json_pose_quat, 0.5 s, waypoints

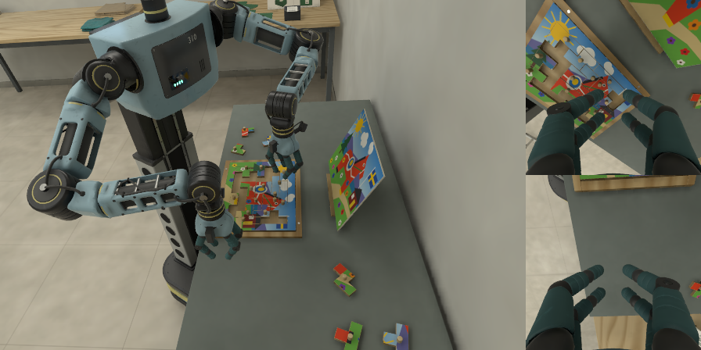R 423 -294 170, 0 0 -100, 88 47 0, 24, tips 18 -20 131, 19 20 131, -19 19 131, -19 -19 131. L 408 30 171, 0 0 -100, 97 -25 0, 24, tips 19 20 131, 19 -20 131, -19 -20 131, -19 20 131. Base. Camera 832 -630 855, -46 59 -67, 83 55 -8
{"right": {"position": [0.423, -0.294, 0.170], "rotation": [0.001, -0.513, -0.859, 0.002], "gripper": 0.024, "thumb": [0.018, -0.020, 0.131], "index": [0.019, 0.020, 0.131], "middle": [-0.019, 0.019, 0.131], "ring": [-0.019, -0.019, 0.131]}, "left": {"position": [0.408, 0.030, 0.171], "rotation": [0.001, 0.791, 0.612, -0.001], "gripper": 0.024, "thumb": [0.019, 0.020, 0.131], "index": [0.019, -0.020, 0.131], "middle": [-0.019, -0.020, 0.131], "ring": [-0.019, 0.020, 0.131]}, "base": [0.000, 0.000, 0.000]}

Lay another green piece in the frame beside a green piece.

{"right": {"position": [0.423, -0.293, 0.171], "middle": [-0.019, 0.019, 0.130], "ring": [-0.019, -0.020, 0.131]}, "left": {"position": [0.408, 0.032, 0.171]}, "base": [-0.001, -0.016, 0.049]}
